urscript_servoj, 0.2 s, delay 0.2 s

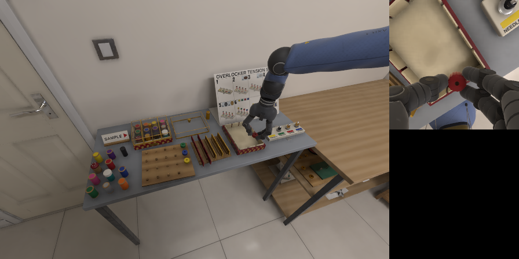R joints 115 41 -125 111 -66 11 -93, 720 -252 94, 0 2 -100, -33 -94 -2, 17, tips 0 -19 176, 15 21 178, -15 20 178. Torso joints 654. Base. Head 4 43. Camera 139 0 654, 72 6 -69, 7 -100 0
servoj([2.0156, 0.7128, -2.1835, 1.9454, -1.1503, 0.1989, -1.6297])
rq_move(226)
set_thumb([0.000, -0.019, 0.176])
set_index([0.015, 0.021, 0.178])
set_middle([-0.015, 0.020, 0.178])
set_torso([0.654])
set_base([0.000, 0.000, 0.0000])
set_head([0.0735, 0.7551])

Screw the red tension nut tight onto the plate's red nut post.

servoj([2.0184, 0.7739, -2.2263, 1.7906, -1.1715, 0.2302, -1.8108])
rq_move(251)
set_thumb([0.000, -0.012, 0.174])
set_index([0.015, 0.016, 0.176])
set_middle([-0.015, 0.012, 0.175])
set_torso([0.655])
set_base([0.000, 0.000, 0.0001])
set_head([0.0723, 0.7545])
